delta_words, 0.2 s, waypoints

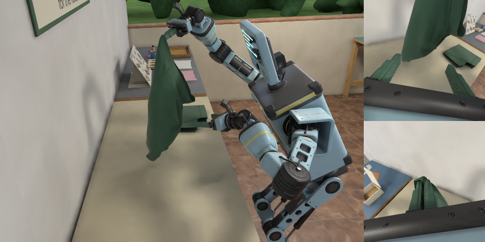R -85 315 1440, -67 35 -66, -71 0 71, 3. L 89 639 1248, -70 29 65, 68 0 74, 90. Base. Camera 1764, -1 46 89, 100 3 0

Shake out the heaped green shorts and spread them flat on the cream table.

R up 1 tipaway 0 close 2 L right 0 tipaway 0
